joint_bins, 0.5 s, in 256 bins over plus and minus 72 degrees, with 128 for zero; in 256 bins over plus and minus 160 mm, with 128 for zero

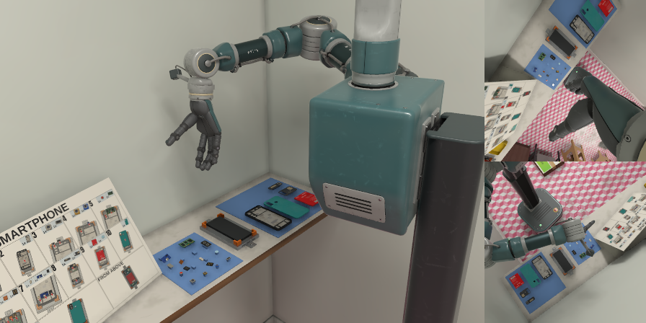R joints 107 38 -103 102 -70 76 -19, 513 -19 1203, 8 74 -67, -17 -65 -74, 96, tips 15 -12 123, 21 106 124, 4 106 125, -13 107 122, -28 104 102. Torso joints 860. Base. Camera -190 711 1630, 54 -74 -41, -82 -57 -5

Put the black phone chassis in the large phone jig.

118 145 107 113 156 107 196 255 128 128 128 128 128 128 128 128 128 128 128 128 128 128 128 126 128 128 128
